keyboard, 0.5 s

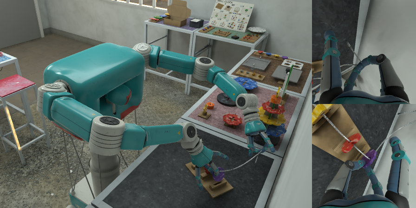R 242 741 706, 59 80 -11, 43 -42 -80, 0, tips 0 -5 122, 76 0 121, 0 8 122, -75 0 122. L 440 704 783, 19 65 -73, 97 -1 25, 0, tips 0 3 112, 83 0 119, 0 -5 113, -75 0 122. Base. Camera 817, 2 53 85, 100 -3 0

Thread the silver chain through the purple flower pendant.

R> a1 f12 w2 x1 L> a19 s10
